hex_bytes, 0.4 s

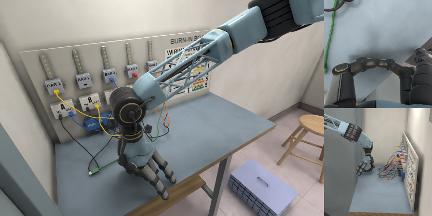R -89 487 362, 3 100 -1, 90 -3 -44, 0, tips 0 -14 154, 30 106 171, 0 3 155, -30 106 170. Camera 505, -2 51 86, 100 3 0

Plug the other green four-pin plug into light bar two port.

7FC5837597D27E1A1BDA08007B47FE8008407CD8008488088008317DB
